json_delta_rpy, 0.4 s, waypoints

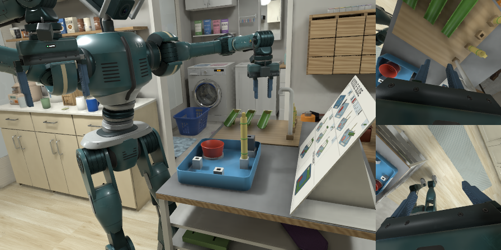R 368 -299 319, 0 0 -100, 0 -100 0, 110. L 385 429 182, 0 0 -100, 66 75 0, 40. Base. Camera 1027 -459 423, -75 59 -31, 64 77 -8

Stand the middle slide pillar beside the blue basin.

{"right": {"position": {"x": 0.1, "y": 0.0, "z": 0.0}}, "left": {"position": {"x": 57.7, "y": 124.0, "z": -29.0}, "rotation": {"roll": 0.4, "pitch": 0.3, "yaw": 7.5}}, "base": {"forward": -0.1, "left": 0.0, "turn_left": 0.0}}
